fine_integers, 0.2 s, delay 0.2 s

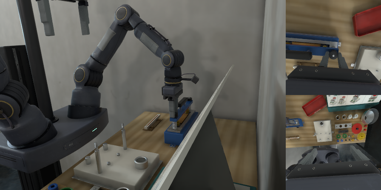R 359 -182 478, 0 0 -100, 0 -100 0, 110. L 496 192 137, -2 -1 -100, -1 -100 1, 28. Base. Camera 765 -595 445, -44 86 -26, 90 44 -7
35903,-18232,47837,31405,6,-21,11000,49613,19229,13667,31352,-91,-284,2820,0,0,0

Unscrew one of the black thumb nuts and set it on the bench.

35957,-18232,47829,31410,7,-18,11000,50171,19250,13712,28377,13606,-20,1844,4,4,2
